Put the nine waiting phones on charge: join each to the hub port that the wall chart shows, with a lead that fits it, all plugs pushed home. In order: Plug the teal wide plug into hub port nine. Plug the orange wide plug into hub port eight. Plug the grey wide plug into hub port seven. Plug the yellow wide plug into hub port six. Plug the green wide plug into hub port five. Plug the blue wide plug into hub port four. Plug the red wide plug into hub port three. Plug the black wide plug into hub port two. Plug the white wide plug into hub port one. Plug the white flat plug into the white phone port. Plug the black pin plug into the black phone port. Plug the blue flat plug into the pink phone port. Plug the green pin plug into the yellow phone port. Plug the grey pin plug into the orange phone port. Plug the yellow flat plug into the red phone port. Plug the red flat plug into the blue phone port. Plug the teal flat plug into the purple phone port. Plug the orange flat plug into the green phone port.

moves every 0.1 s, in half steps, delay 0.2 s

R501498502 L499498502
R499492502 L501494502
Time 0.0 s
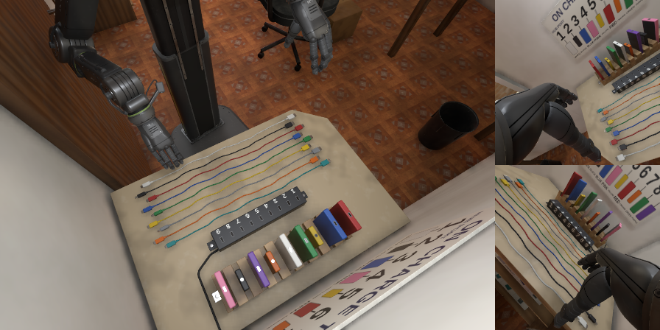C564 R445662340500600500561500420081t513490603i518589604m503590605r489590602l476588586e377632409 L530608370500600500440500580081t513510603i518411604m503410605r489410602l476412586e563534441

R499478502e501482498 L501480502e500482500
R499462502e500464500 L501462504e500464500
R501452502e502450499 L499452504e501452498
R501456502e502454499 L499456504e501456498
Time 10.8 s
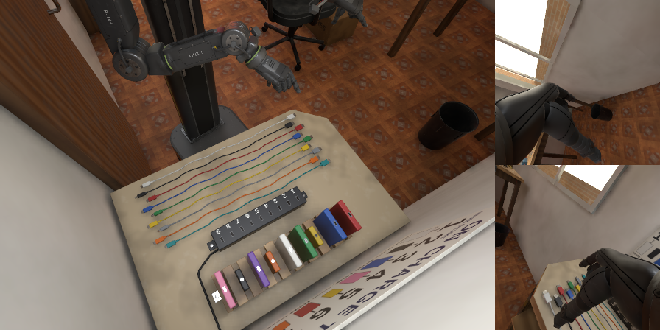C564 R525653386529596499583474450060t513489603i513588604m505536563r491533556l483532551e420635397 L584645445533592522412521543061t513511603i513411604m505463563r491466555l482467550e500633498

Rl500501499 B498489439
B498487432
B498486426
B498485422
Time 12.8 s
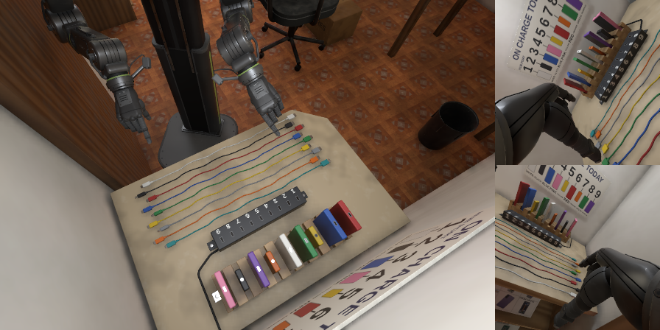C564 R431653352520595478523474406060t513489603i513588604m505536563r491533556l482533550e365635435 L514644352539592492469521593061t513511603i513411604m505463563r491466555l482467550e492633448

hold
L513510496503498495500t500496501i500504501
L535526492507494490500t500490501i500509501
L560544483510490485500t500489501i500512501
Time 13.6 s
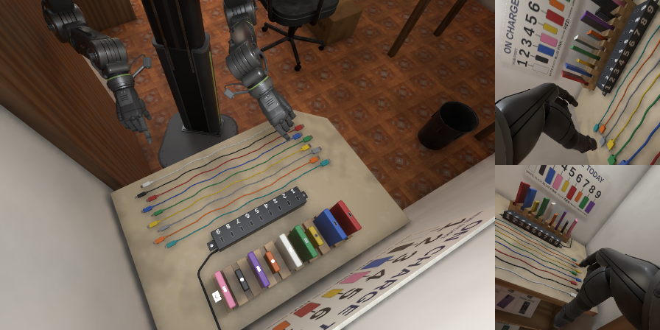C564 R431653352520595478523474406060t513489603i513588604m505536563r491533556l482533550e365635435 L524652349546589500466518592039t513496605i513427605m505463563r491466555l482467550e495633444

L600572470520488484500t500489500i500511500
L598572471523488485500t500491500i500505500
L594572472523488487500t500498500i500504500
L583570477521488488500t500497500
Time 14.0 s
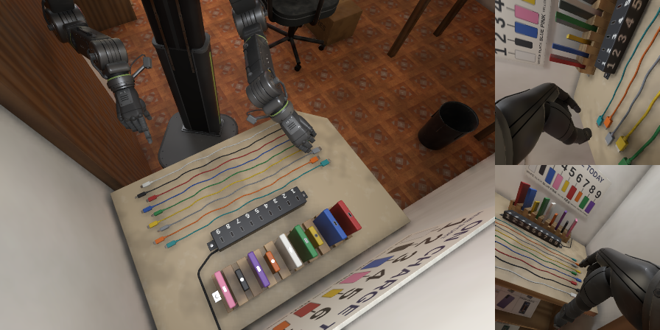C564 R431653352520596478523474406060t513489603i513588604m505536563r491533556l482533550e365635435 L542665344554583513461511591018t513482605i513441605m505463563r491466555l482467550e502632436

L567566481518490491500t500497499i500505499m500500499
L544560488514492492500t500498500i500501500
L525552493511494495500t500497499i500503499
L510532497t500493499i500506499m500500499r500500498l501500499
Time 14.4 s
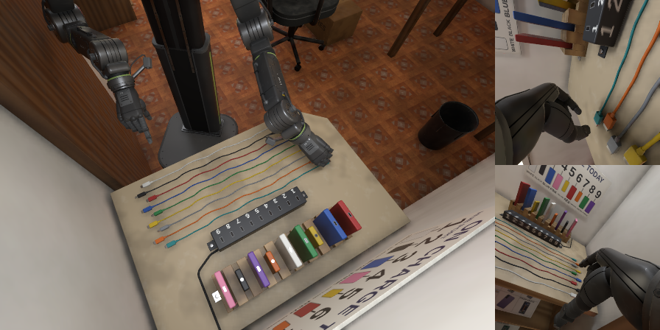C564 R431653352520596478523474406060t513489603i513588604m505536563r491533556l482533550e365635435 L556677340558576528455502589012t513478604i513445605m505463562r491466555l482467550e506631423

L502516501t499500500i499499500m500500501r500499500l501500500
Lm500500501r500500501
Lt500504501r500500501
hold
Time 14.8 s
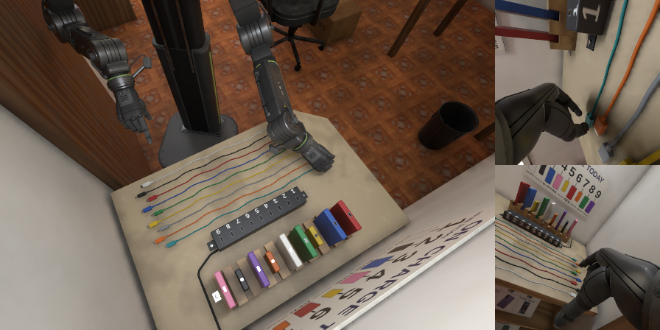C564 R431653352520596478523474406060t513489603i513588604m505536563r491533556l482533550e365635435 L558682339559574532453500588008t513475604i513447605m505464562r492466555l482467550e505630417

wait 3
L499496502
hold
L499496502
hold
hold
L499510502
L499524502
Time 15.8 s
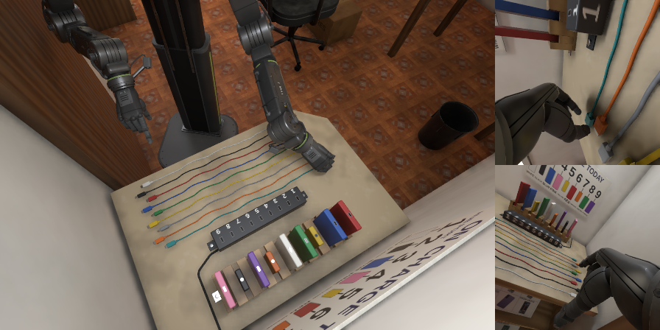C564 R431653352520596478523474406060t513489603i513588604m505536563r491533556l482533550e365635435 L558682339559574531453500588012t513478605i513444605m505463563r492466556l482467550e505630417

L499530502
L499526502
L499516502
Lt502497500i500501501
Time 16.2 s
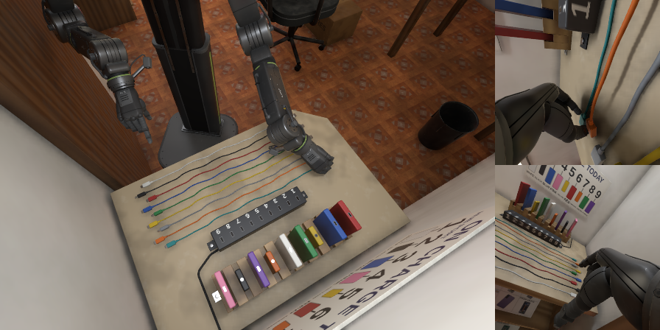C564 R431653352520596478523474406060t513489603i513588604m505536563r491533556l482533550e365635435 L558686339559574531453500588011t510477604i512444605m505463563r492466556l482467550e505630416

Lt502495500i501503501
Lt502495500i501504500
Lt502495500i501506500
L499514504t501496500i501507500
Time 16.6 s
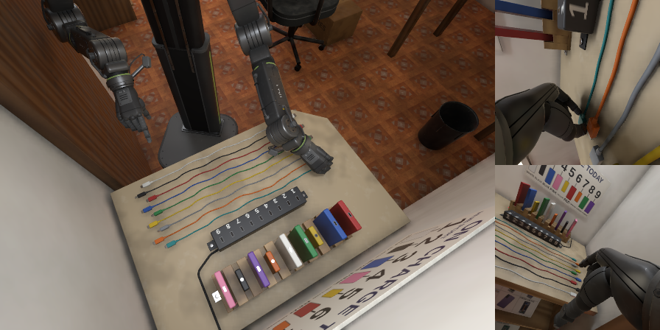C564 R431652352520595478523474406060t513489603i513588604m505536563r491533556l482533550e365635435 L558686339560574531453501588008t511474604i512445606m505463562r492466556l482467550e505630415

L499514504t501495500
Lt501497499i501505498
Lt502493498i502510497m500500498r500500499l500500499
Lt502489496i502514495m500500497r500500497l500500498
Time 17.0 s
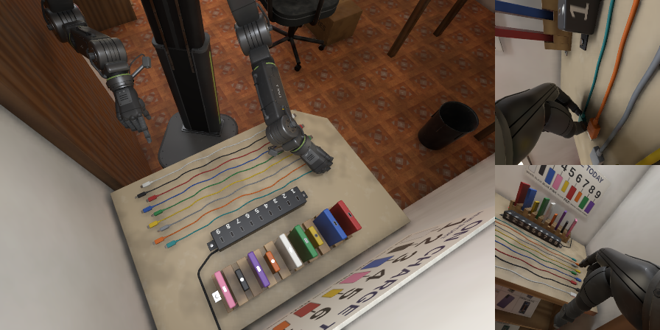C564 R431652352520595478523474406060t513489603i513588604m505536563r491533556l482533550e365635435 L558685339560574531453502588005t512472605i512446607m505463562r492466556l482467550e505630415

Lt502489496i502515495
Lt502489496i503516495m500500497l501500498
L499508504r500500498l501500498
L499500504m500500497r500500498
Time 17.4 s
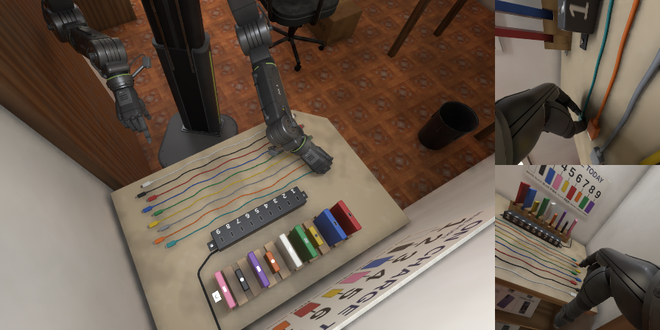C564 R431652352520595478523474406060t513489603i513588604m505536563r491533556l482533550e365635435 L558686339560574531453502588003t512470604i512446606m505463560r492466553l482467548e505630415

L499486504r500500498l500500498
L499474504
L499472504i502515495m500500498r500500498l500500498
Lt501492498i501510497m500500498r500500498
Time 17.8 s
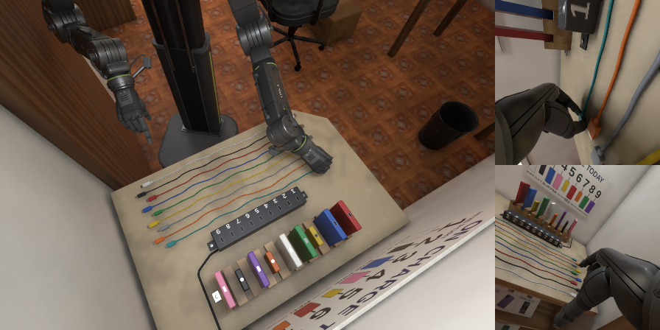C564 R431653352520596478523474406060t513489603i513588604m505536563r491533556l482533550e365635435 L558685339559574531453500588003t512470604i513447606m505463557r492467551l482467546e505630416

Lt501495499i501506498m500500498r500499498l500499499
Lt501494498r500499500
Lt501493498m500500501r500498500
Li500506499
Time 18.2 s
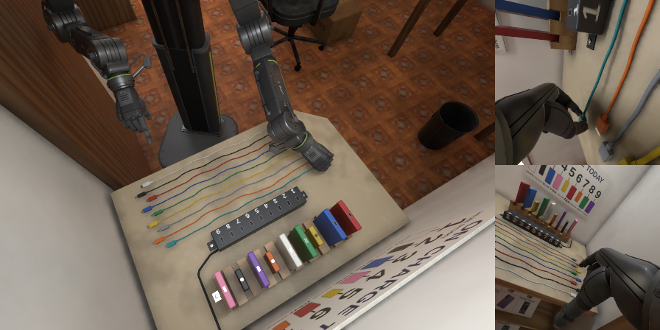C564 R431652352520595478523474406060t513489603i513588604m505536563r491533556l482533550e365635435 L558682339559574531453500588004t512472604i513447606m505463555r492466549l482467544e505630417

L499488496497500505500
L502472485490500515500
L503458472485500527500
L504452463481500535500
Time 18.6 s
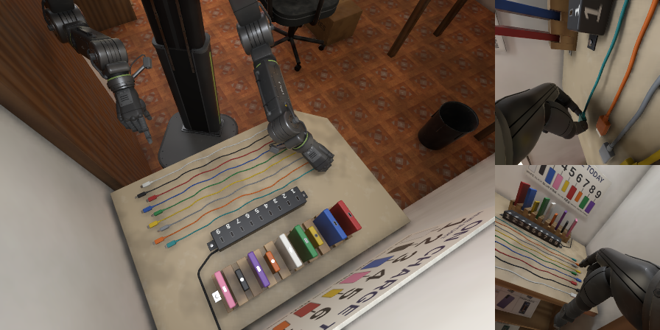C564 R431653352520596478523474406060t513489603i513588604m505536563r491533556l482533550e365635435 L558681339558575531453500588004t512471604i513447606m505463556r492465549l482466544e506630417

L503454458478500539500
L502458454478500539500
L501462452478500539500
L499466451478500539500
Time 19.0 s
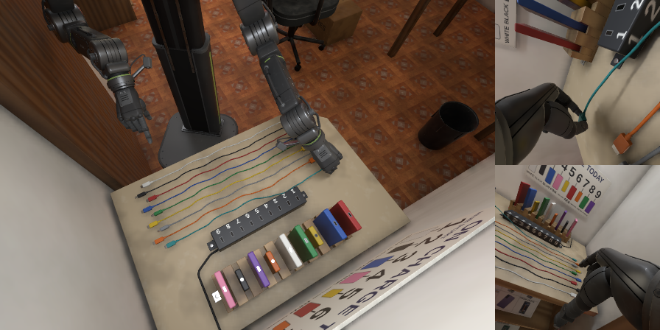C564 R431653352520596478523474406060t513489603i513588604m505536563r491533556l482533550e365635435 L558675332541588522453500588004t512471604i513447606m505463556r492465549l482466544e508629415

L497470451476500540500
L492472450476500540500t501492498i502509498r500500501l500500501
L487476452476500540500t501493498i501508498
L480476450476500540500t501492498i501509497r499500500
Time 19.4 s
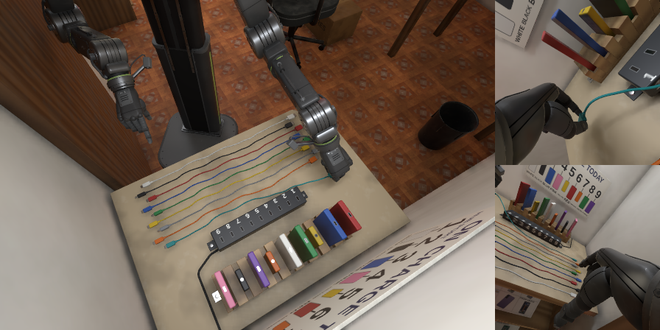C564 R431653352520596478523474406060t513489603i513588604m505536563r491533556l482533550e365635435 L558670323519598510453500588004t512471604i513447606m505463556r492465549l482466544e511626410

L470480450476500540500t501491497i501510497m500500499l500499499
L460484453478500539500t501489497i502511497m500499498r500499498
L450486454478500539500t501493498i501507498
L439486453478500541500i501506498m500499500
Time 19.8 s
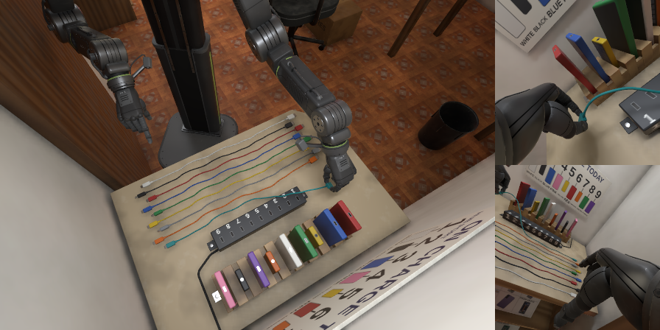C564 R431653352520596478523474406060t513489603i513588604m505536563r491533556l482533550e365635435 L553667313496600497453501588004t512471604i513447606m505463555r491465549l482466545e512623404

L427490454476500542500m500501501r500501501
L417492455476500540500m500501502l501501501
L406494454476500540500
L396496454478500539500
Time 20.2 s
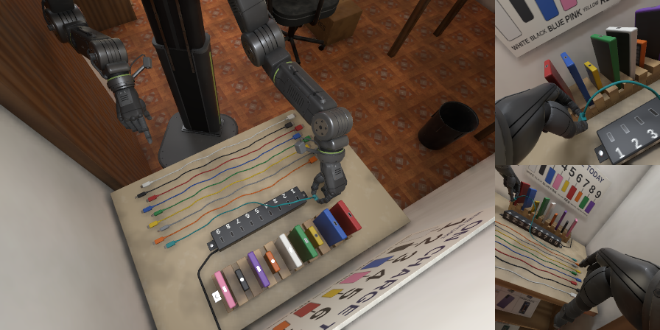C564 R431653352520596478523474406060t513489603i513588604m505536563r491533556l482533550e365635436 L542665305472595485453500588004t512471604i513447606m505463555r492465549l482465544e509622399

L387498453478500539500
L383500454479500537500
L379500455482500532500
L377500455485500527500
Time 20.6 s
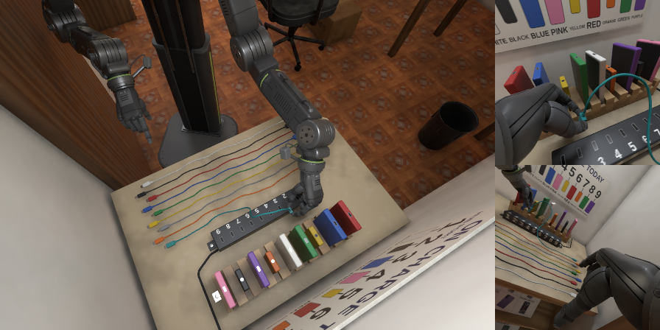C564 R431653352520596478523474406060t513489603i513588604m505536563r491533556l482533550e365635436 L524664296452583473452500588004t512471604i513447606m505463556r492465549l482466545e502624396

L378502457488500522500e455506488
L379502459490500517500e473502493
L386508463493500512500e489500497
L396512471494500508500t501492498i501509498e487498491
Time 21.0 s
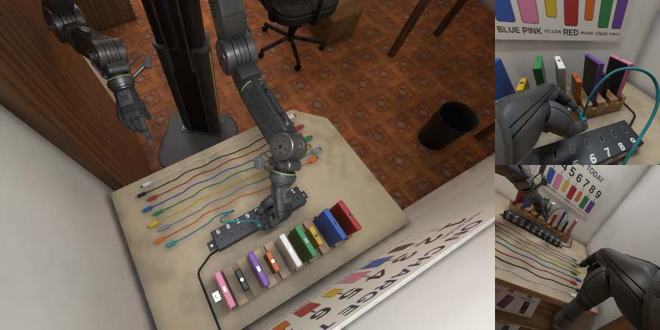C564 R431653352520596478523474406060t513489603i513588604m505536563r491533556l482533550e365635436 L503664288439572467452500588004t512471604i513447606m505463556r492465549l482466545e492625393

L417522478t501491497i501510497m500500499l500499499e490496488
L440528486497500503500t501489497i502511497m500499498r500499499e494492485
L464526491t501488496i502512496r500499498
L482516497t501487496i502513496m500499498l500500499
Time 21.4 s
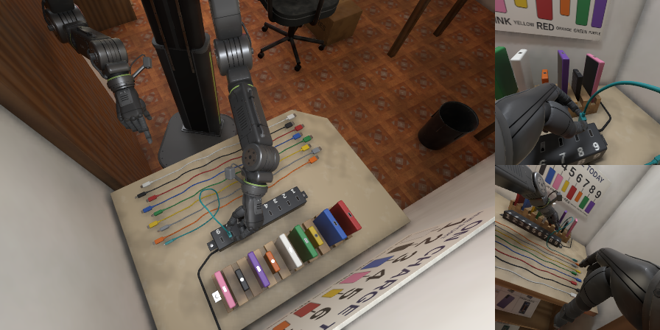C564 R431653352520596478523474406060t513489603i513588604m505536563r491533556l482533550e365635436 L486667283436568465452501588004t512471604i513447606m505463555r492465549l482466544e490625392

Lt501489496i501512496
Lt501493498i501508498
Lt501494498i501506498m500501501r500500501l500500501
Li501506499m500501502
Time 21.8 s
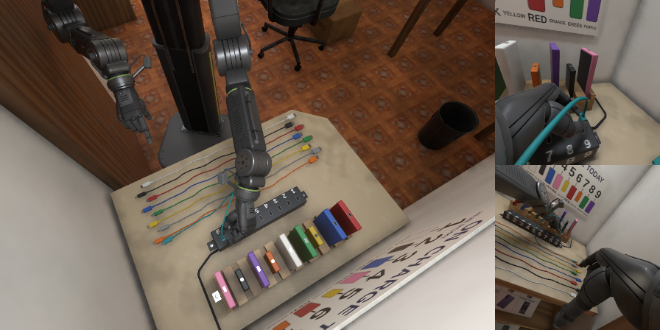C564 R431653352520596478523474406060t513489603i513588604m505536563r491533556l482533550e365635436 L483670282435568464452501588004t512471604i513447606m505462553r492464548l482465543e489624390

L499498502500498500500r500501502
L495500504502496499500m500500502
L490504503503492497500e494504502
L490506503e500502500
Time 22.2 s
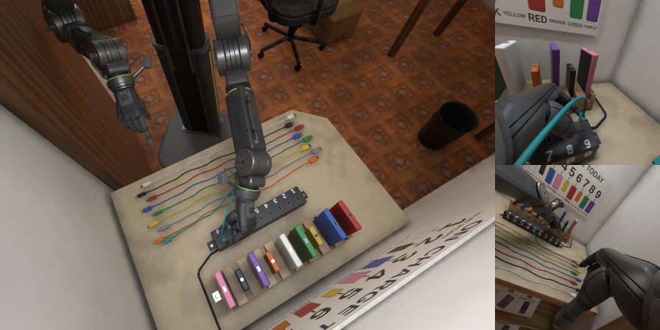C564 R431653352520596478523474406060t513489603i513588604m505536563r491533556l482533550e365635436 L483670282436568464452501588004t512471604i513446606m505463555r492465549l482465544e489624390

L494506502501494498500e504500501
L497504503502486499500
L497504503502480499500
L497504503500492500500t500493498i501509498l501500501e499502502
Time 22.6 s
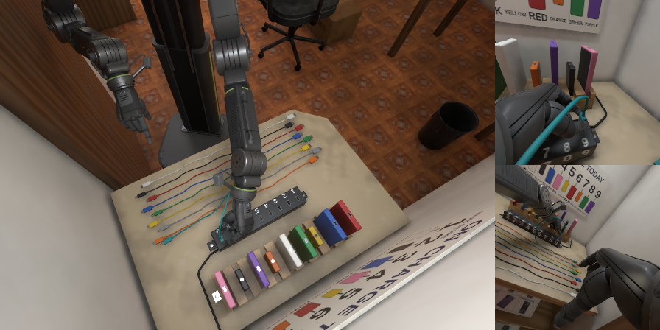C564 R431653352520595478523474406060t513489603i513588604m505536563r491533556l482533550e365635436 L482671282438569463448500586004t513471604i513446606m506463556r492465550l482465544e489625391

L496504501500510500500t500492497i501510497m500500499r500500499e530490489
L500504500499526498500t500490497i501511497r500499499l500500499e552478477
L504504499500530500500i502512496m500500498r500499498
L502504501500514500500t500488496i502513496
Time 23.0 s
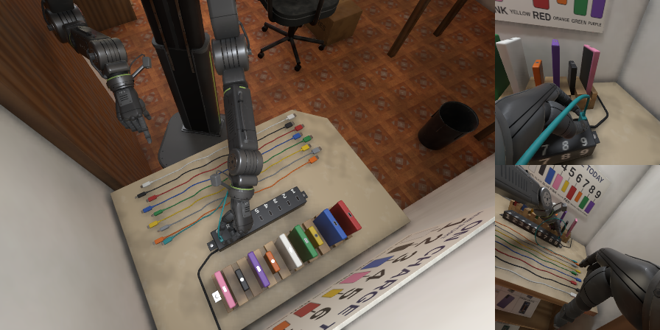C564 R431653352520595478523474406060t513489603i513588604m505536563r491533556l482533550e365635435 L482672282439569461446500584004t513471604i513447606m506463555r492465549l482465545e489625391

L501502504500494500500t500487496m500499498
L497502505500486500500t500488496l500499499
Lt499488496r499499499
hold
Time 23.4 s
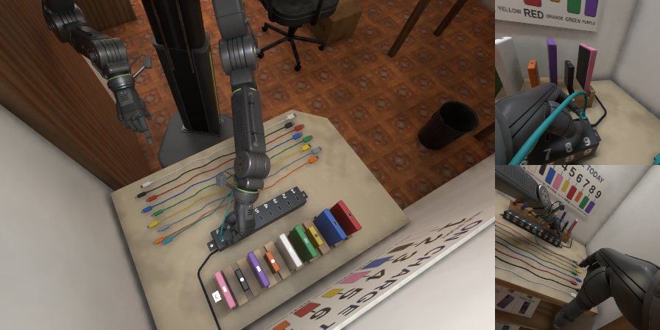C564 R431653352520596478523474406060t513489603i513588604m505536563r491533556l482533550e365635435 L482672282437569465452500588004t514471604i513447606m506462553r492464548l482465544e494623389

hold
hold
L495502505t500479491i503521491m500501501r500501501l501501501
L494504508t502469484i506531484
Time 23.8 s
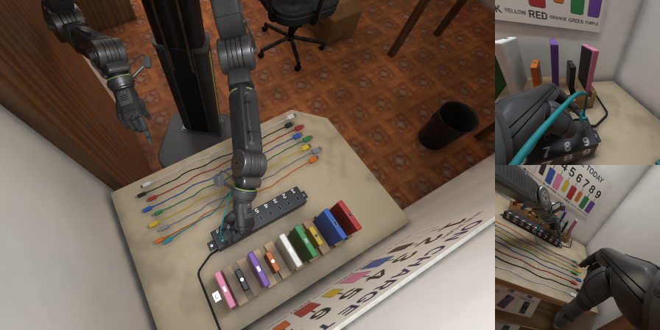C564 R431653352520595478523474406060t513489603i513588604m505536563r491533556l482533550e365635435 L482672282438569463449500586004t514471604i513447606m506462553r491463547l481464543e492624390

L492508508t503467482i507533482
L491510507m500500499r500500499l500500499
L493512506498502499500r500499499
L493514506497502497500i506533481
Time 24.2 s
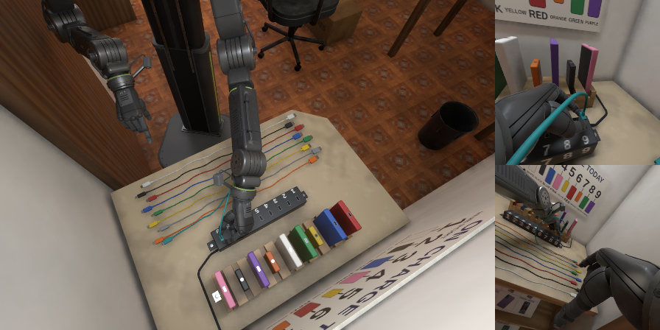C564 R431653352520595478523474406060t513489603i513588604m505536563r491533556l482533550e365635435 L482672282438569463449500586002t513469604i513448606m506463554r491464548l482465544e492624391

L497516505499500498500
L497518505504500501500
L496516501509500504500
L496516499512502505500
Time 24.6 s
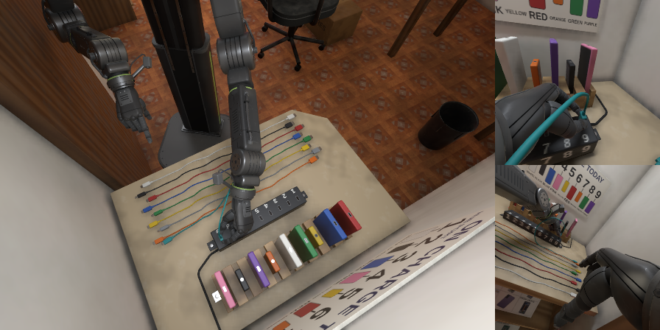C564 R431652352520595478523474406060t513489603i513588604m505536563r491533556l482533550e365635435 L482673282439569461449503586002t513469604i514447606m506463553r491464547l482465543e492624391

L494514500507502502500
L495508504499500498500
L493508506497500497500
L495510505
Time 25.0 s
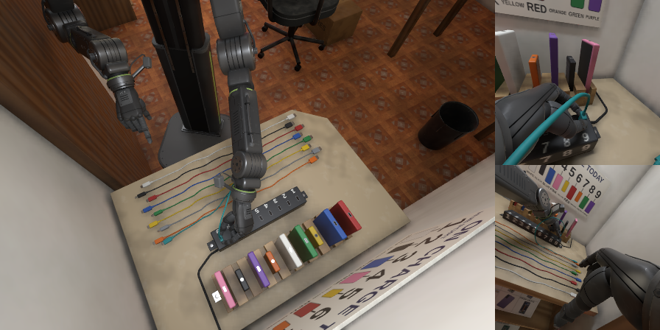C564 R431653352520595478523474406060t513489603i513588604m505536563r491533556l482533550e365635435 L482674282437569464449498586002t513469604i514448606m506463553r491464547l482465543e492623389

hold
hold
hold
L497504503t502474487i504528486
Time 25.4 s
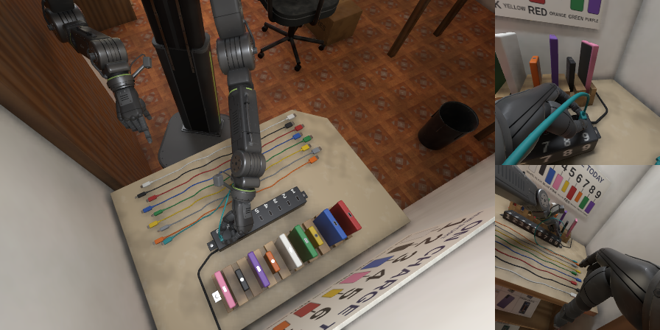C564 R431652352520595478523474406060t513489603i513588604m505536563r491533556l482533550e365635435 L482674282438569463449500586002t513469604i514448606m506463553r491464547l482465543e492624390

L499498502t501481492i502520492
L499498502t500493498i500507498
Lt500501500i501500500
Lt501501500i501499500
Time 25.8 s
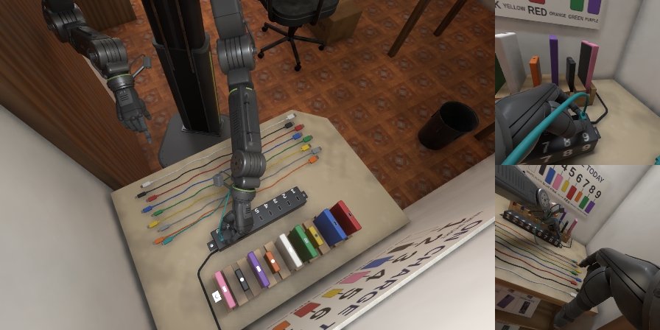C564 R431653352520595478523474406060t513489603i513588604m505536563r491533556l482533550e365635435 L482674282438569463449500586002t513470604i513447606m506463553r491464547l482465543e492624390

Lt501501500i501499500
Lt500502500i500499500
Lt500507500i500495500m500500502r500501501l500500501
Lt499508500i499495499m500500505r500500503l501502502
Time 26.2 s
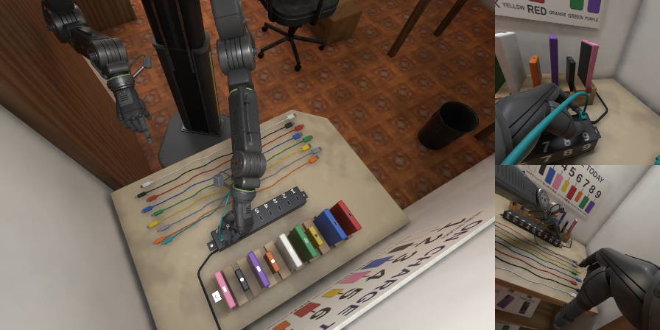C564 R431653352520596478523474406060t513489603i513588604m505536563r491533556l482533550e365635435 L482674282438569464449500586006t513472604i514445606m506463553r491464547l482465543e492624390

Lt499505500i499498499r500502505l500501503
Li499501499m500500505r500501503
L499496502i500502500m500500505r500502503l500500505
L501490504m500501504r500501503
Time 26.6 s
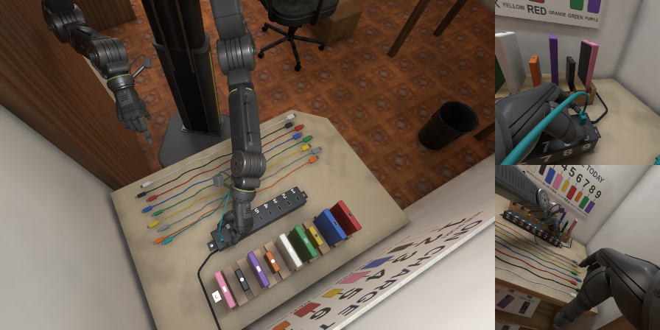C564 R431653352520596478523474406060t513489603i513588604m505536563r491533556l482533550e365635436 L482674282438569464449500586015t513479604i513441605m506463557r491465551l482467545e492624391

L506482507
L513472511r500500502
L521462517499500498500t500499500i499501500m500500501r500500502
L531458531506502486500t501497500i500503500r500500501
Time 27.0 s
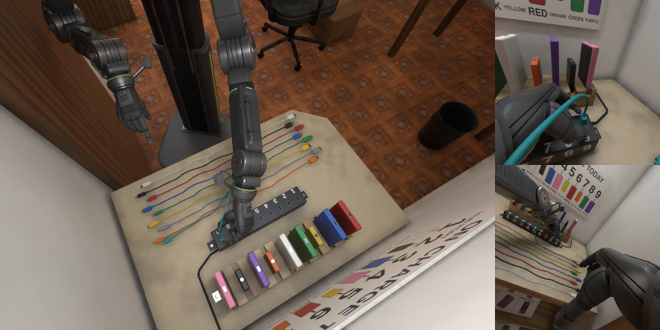C564 R431653352520596478523474406060t513489603i513588604m505536563r491533556l482533550e365635436 L482673283438569464449500586014t512479604i513442605m506464562r492466554l482467549e492624391

L542460544513504473500t500499500i499501500
L555472562519504464500t500497499i500503499
L569488574522504459500t500501500i500499500
L577502582524502458500i500499500
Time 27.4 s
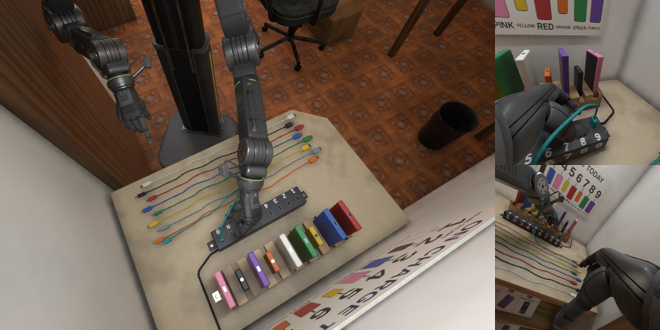C564 R431653352520596478523474406060t513489603i513588604m505536563r491533556l482533550e365635436 L488666288444576468450501587011t513477604i513444605m506464562r492466555l482467550e496626396

L582510585524502458500
L581514583524502458500
L581514581523502456500
L578514578526502458500
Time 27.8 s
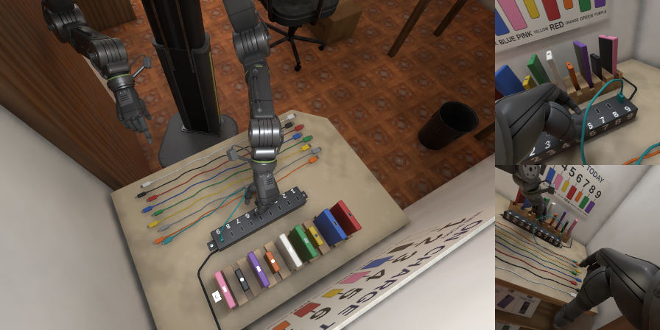C564 R431653352520596478523474406060t513489603i513588604m505536563r491533556l482533550e365635436 L502667301464591479451501587012t513478604i513444605m506464562r492466555l482467550e503628405

L575512575526502458500
L572512573526500458500
L571512569526500458500
L571512567526500458500
